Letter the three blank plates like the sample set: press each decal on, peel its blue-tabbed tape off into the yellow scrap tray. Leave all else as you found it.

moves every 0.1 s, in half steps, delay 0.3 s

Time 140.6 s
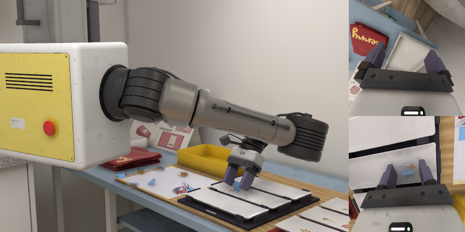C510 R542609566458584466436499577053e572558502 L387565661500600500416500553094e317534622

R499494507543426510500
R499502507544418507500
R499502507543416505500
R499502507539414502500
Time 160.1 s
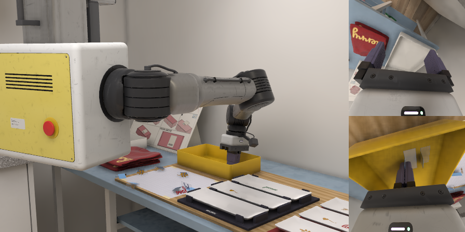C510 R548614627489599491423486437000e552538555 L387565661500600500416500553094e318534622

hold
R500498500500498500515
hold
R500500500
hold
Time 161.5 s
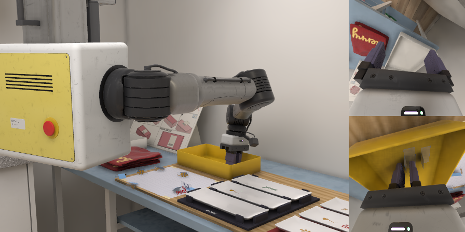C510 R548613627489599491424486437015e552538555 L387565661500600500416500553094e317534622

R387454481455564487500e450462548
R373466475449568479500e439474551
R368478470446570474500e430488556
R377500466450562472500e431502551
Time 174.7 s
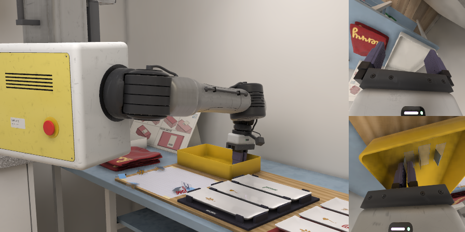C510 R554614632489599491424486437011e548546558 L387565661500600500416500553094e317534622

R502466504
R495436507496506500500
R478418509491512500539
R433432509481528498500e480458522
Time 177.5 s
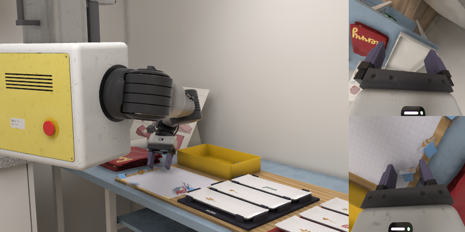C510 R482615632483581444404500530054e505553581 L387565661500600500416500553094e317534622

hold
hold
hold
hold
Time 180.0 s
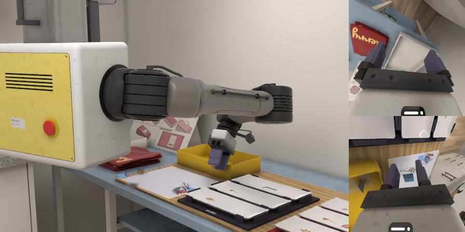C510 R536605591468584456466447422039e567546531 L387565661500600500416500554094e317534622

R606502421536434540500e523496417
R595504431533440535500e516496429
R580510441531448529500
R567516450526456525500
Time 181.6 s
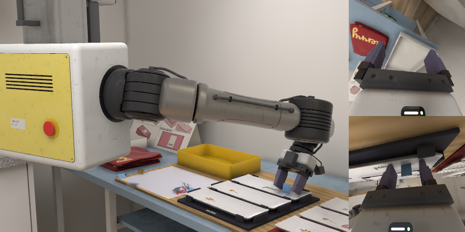C510 R578612559458584465563500422053e575549501 L387565661500600500416500553094e318534622

R504468507489542474461e505476488
R502480508486562464500e505478484
R502492508484574459500e503482480
R499500507485582458500e503490480
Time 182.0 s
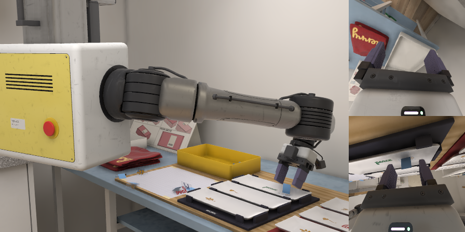C510 R579607560459585466559496420053e575547500 L387565661500600500416500553094e318534622

R499502507488584459500
R498504505491586460500
R499504507493586463500
R499504507495584469500e501492479
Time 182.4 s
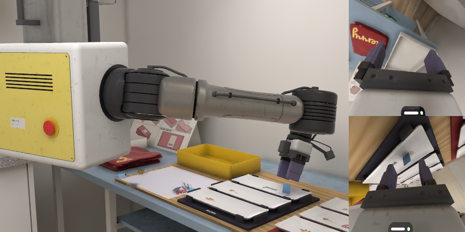C510 R579604562471593476502475403043e576543495 L387565661500600500416500553094e317534622

R498506505500576473500
R499506503501558479500
R498508501501536488500
R499504503500518496500
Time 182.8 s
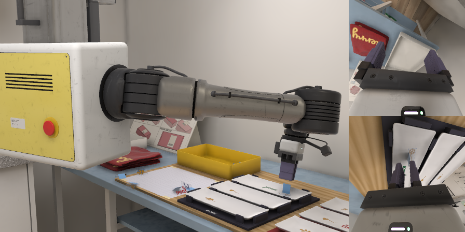C510 R579605563482597485448477418014e576542492 L387565661500600500416500553094e317534622

hold
R500500500
hold
hold
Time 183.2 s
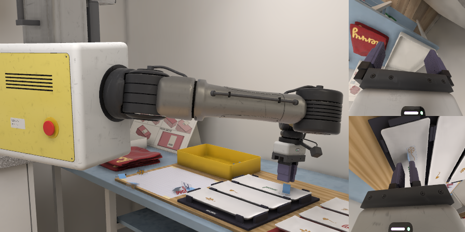C510 R579606564488599490424484437014e576542489 L387565661500600500415500553094e317534622

hold
R498494496
R495490494
R494496492
R494508492
hold
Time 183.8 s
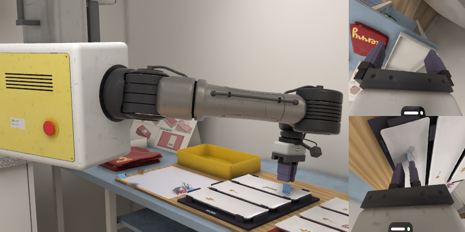C510 R579606563488599490424484437014e576542489 L387565661500600500416500553094e317534622

R497504499
hold
hold
R497512499
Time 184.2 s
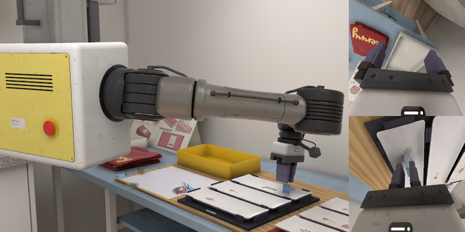C510 R577606562488599490424484437014e576542488 L387565661500600500416500553094e317534622

R495524498
R495530498
R496526497
R499516498
hold
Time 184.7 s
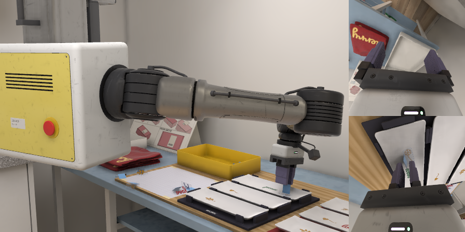C510 R577610562488599489424484437014e576544488 L387565661500600500416500553094e317534622

hold
R500500500500500500485
hold
hold
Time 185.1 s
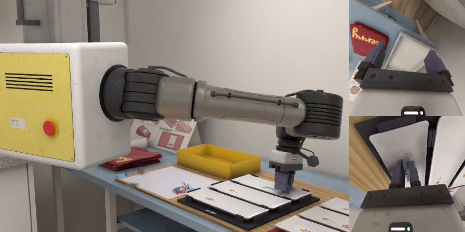C510 R576612562488599489424484437014e576544488 L387565661500600500416500553094e317534622

hold
hold
hold
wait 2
R501498502502500499500
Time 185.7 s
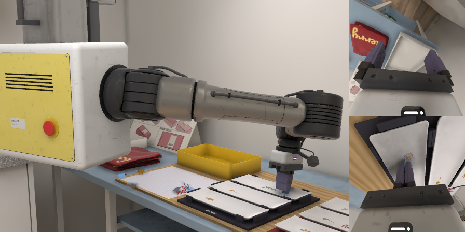C510 R576612562488599489424484437000e576545488 L387565661500600500416500553094e317534622

R503496505
R505496506
R505498506501500497500
R505500506
R505500506501500497500
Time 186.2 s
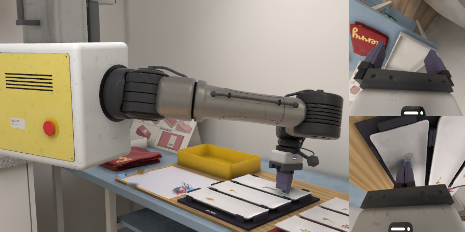C510 R577612562488599490424484437000e576544489 L387565661500600500416500553094e317534622

R503504505502500499500
R501506502
R500508500
R500508500e501496506
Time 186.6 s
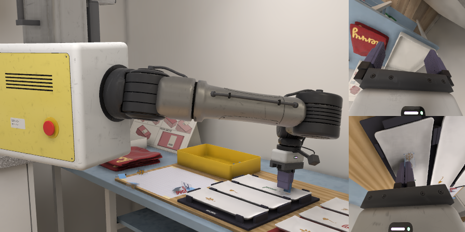C510 R578612564490599491424486437000e576545489 L387565661500600500416500553094e317534622

hold
R499506498
R499492498
R498478501
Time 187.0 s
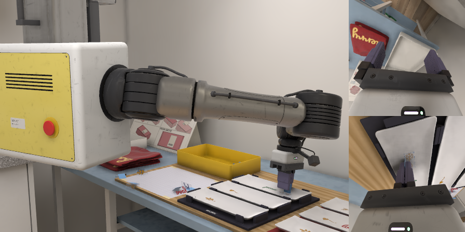C510 R578612564489599491424486437000e576544490 L387565661500600500416500553094e317534622

R490462516
R479456533
R465464554
R455474566
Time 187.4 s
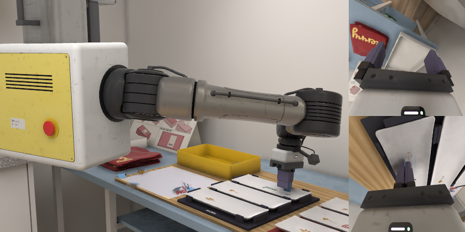C510 R578610564489599491423486437000e576543490 L387565661500600500416500553094e317534622

R443482583
R435484598e488498596
R428486611e480498611
R426486614e471502616
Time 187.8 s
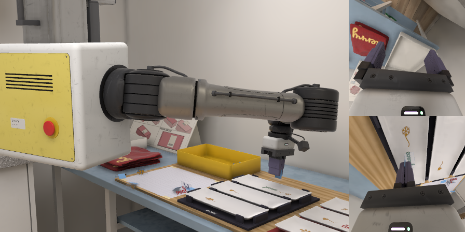C510 R572603573490599491424487437000e576542497 L387565661500600500415500553094e317534622

R425488612e463506613
R426488610e456500612
R426492610
R427500609
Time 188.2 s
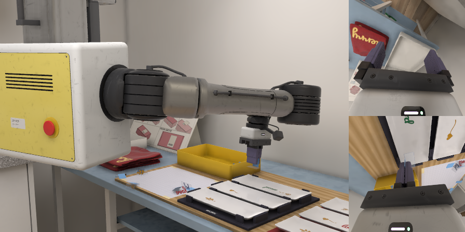C510 R558600595490599491424486437000e572542519 L387565661500600500416500553094e318534622

R434514596
R445530582
R460552558
R475568540e456530542
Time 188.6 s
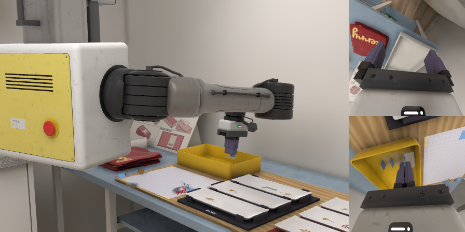C510 R543599618490599491424486437000e562543542 L387565661500600500416500553094e318534622

R489564519500500500500
R498546505
R502524499
R502508499
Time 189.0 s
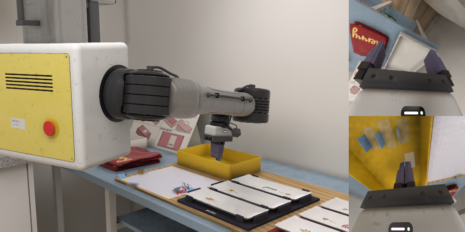C510 R533608631489599491424486437000e550549556 L387565661500600500416500553094e318534622

hold
R500500500
R500500500500500500515
hold
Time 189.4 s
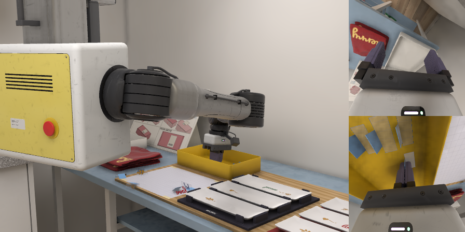C510 R533614632489599491424486437000e548552557 L387565661500600500416500553094e318534622

hold
hold
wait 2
R500498500
R503484501
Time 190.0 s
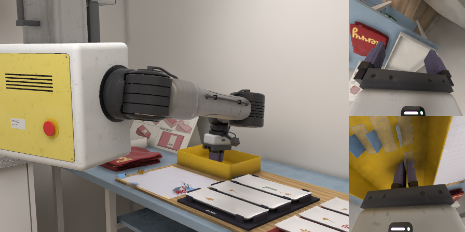C510 R533614632489599491424486437015e548552557 L387565661500600500416500553094e318534622

R501466502503496501500
R483444502508480503500
R462434499516458505539
R436448492525434505500
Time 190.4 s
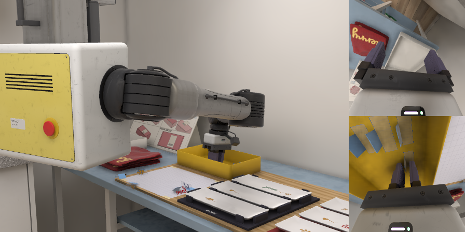C510 R533612632489599491424486437015e549550557 L387565661500600500416500553094e317534622

R418470488532418506500e523490475
R406490483535412502500
R406498483538412499500
R404504484538412496500
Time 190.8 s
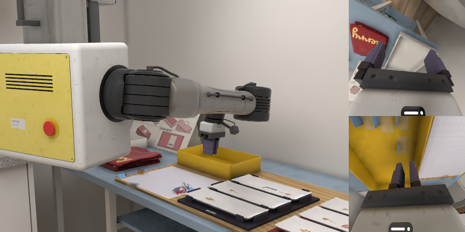C510 R524601632488599501450495413022e553546553 L387565661500600500416500553094e318534622

R407504485538414492500
R404504484540414486500e498504501
R406504483541416484500
R406502483541416479500
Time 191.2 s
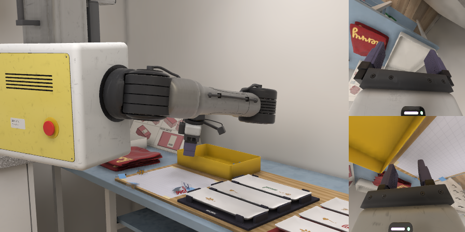C510 R504601628483597518511520403054e554549550 L387565661500600500416500553094e317534622

R406504483542418476500
R404504484542420472500
R404504484545422468500
R405504485545422466500
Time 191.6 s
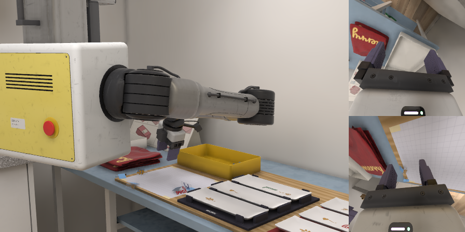C510 R488601625481592533561538430054e553549552 L387565661500600500416500553094e317534622

R407508485545426461500
R410514487543432460500
R417520491540442464500
R440524497528458475500
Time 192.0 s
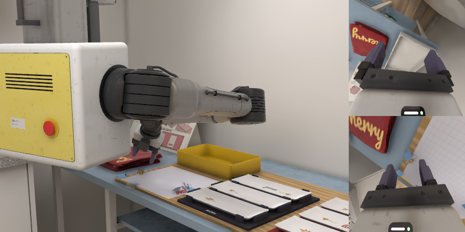C510 R468602622477584549594533488054e548549558 L387565661500600500416500553094e318534622

R465524502515476486500
R487516505507490492500
hold
hold
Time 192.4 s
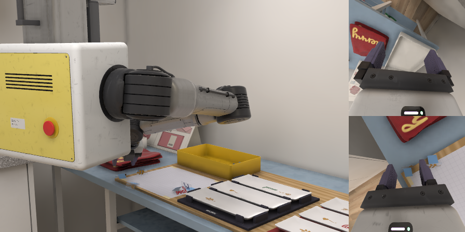C510 R450607620474575561594504535054e537550567 L387565661500600500416500553094e317534622

hold
R502514504500504500500
R502526508500508500500
R499534512
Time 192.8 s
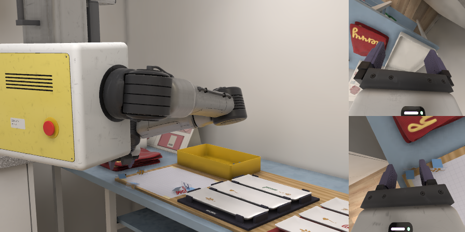C510 R449608621474574562593501538054e536550567 L387565661500600500416500553094e317534622

R496532511
R497520508
hold
R500500500
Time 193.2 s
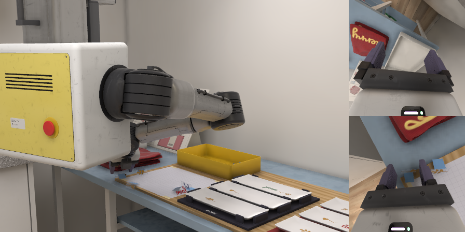C510 R449613622476574562594501534054e534554567 L387565661500600500415500553094e317534622

R502500499500500500484
hold
R500500500
hold
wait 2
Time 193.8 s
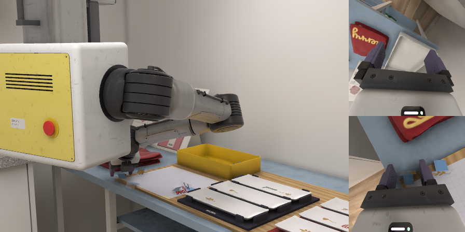C510 R449615623476574562594501534054e534556568 L387565661500600500416500553094e317534622

R500500500500500500497
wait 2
R500484500
R504466498498500501500
R520450487493504504500
R543446474488510506500
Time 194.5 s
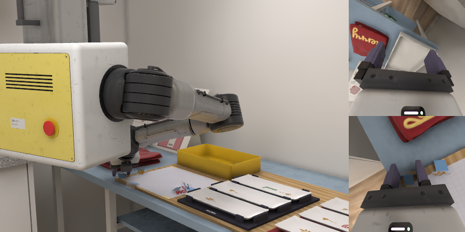C510 R449615623476574562594501534039e533556568 L387565661500600500416500553094e317534622

R564456458483514511500
R577474448478516514500
R593490437471520515500
R607496428467524515500
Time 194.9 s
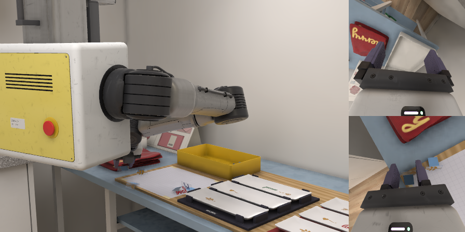C510 R453606620476576560595505531039e538548566 L387565661500600500416500553094e317534622

R618500422465528515500
R618504420464530514500
R618506420464530514500
R618506420463530512500
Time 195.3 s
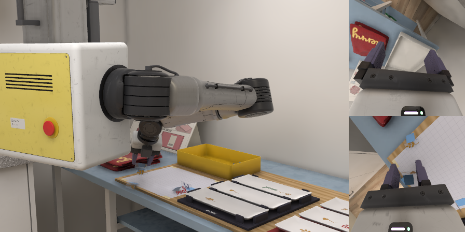C510 R475602606476585546597521512039e559541547 L387565661500600500416500553094e317534622

R618504420464530509500
R620504419463532507500
R619504421462532506500
R621504420462532506500
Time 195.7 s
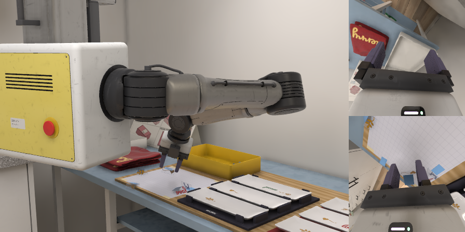C510 R499603589475592529594530485039e571535523 L387565661500600500416500553094e317534622

R621504420463532503500
R620504419462532501500e508486406 Le500502500
R618504420463532498500e502488416
R616504423465532498500e499492427 Le501498502
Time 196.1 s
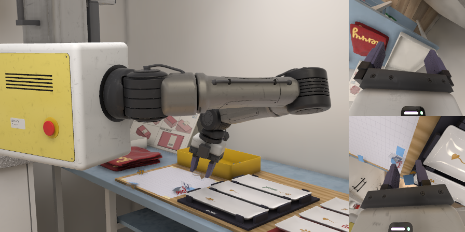C510 R520603575475596513588528461039e576533505 L387565661500600500416500553094e317534622

R603506430469528496500e497498441
R588510439473524496500e496498462
R572518452478518496500
R561526460480516497500
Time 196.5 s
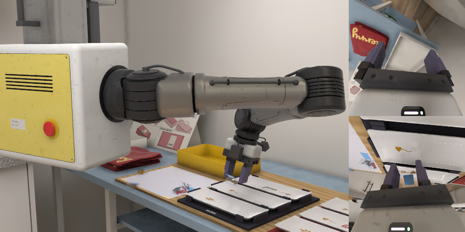C510 R544604558476597495575516436039e576531487 L387565661500600500416500554094e318534622

R539532476487510497500
R520534487495504498514
R507524496
R502510499499500498500
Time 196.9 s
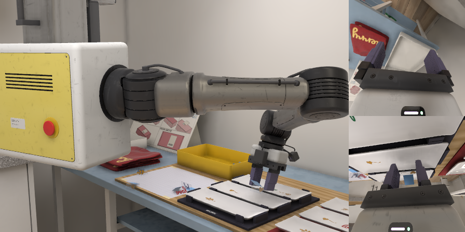C510 R560608547476595482564502423039e576532480 L387565661500600500416500553094e317534622

hold
hold
hold
R500496500
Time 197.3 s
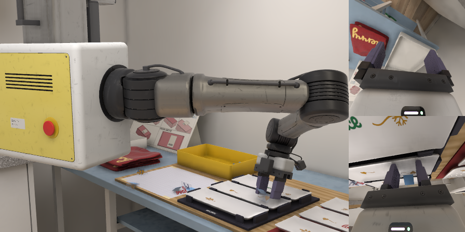C510 R562612546476595481564500423039e576533481 L387565661500600500415500553094e317534622

R501484502
R502472504499506498500
R502470504496528493500
R499478503491552487461
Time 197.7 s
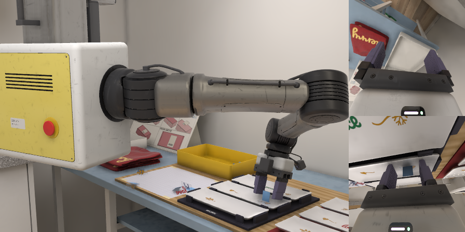C510 R562612546477595480564500423053e576533481 L387565661500600500416500553094e317534622

R497488504488572481500e498492496
R496494505487582480500e499490498
R496496506487586480500
R496498505487588480500
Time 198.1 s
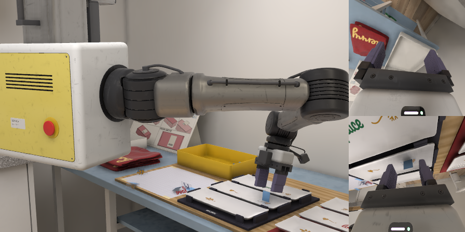C510 R562606546478596482548495413053e576532479 L387565661500600500416500553094e317534622

R496500505490588480500
R496500505491586482500
R495502503492582484500e499496498
R495502503493574486500
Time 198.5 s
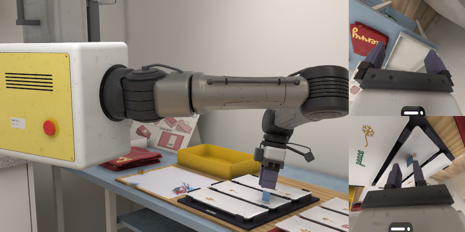C510 R561605548483597486481482403020e576531478 L387565661500600500416500553094e317534622

R496504502496556488500
R498506501498536492500
hold
R500502500500504500500
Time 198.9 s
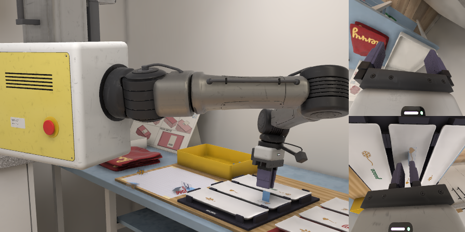C510 R560606548486598489436482425014e575530478 L387565661500600500416500553094e317533621

hold
hold
R495512496
R493522490
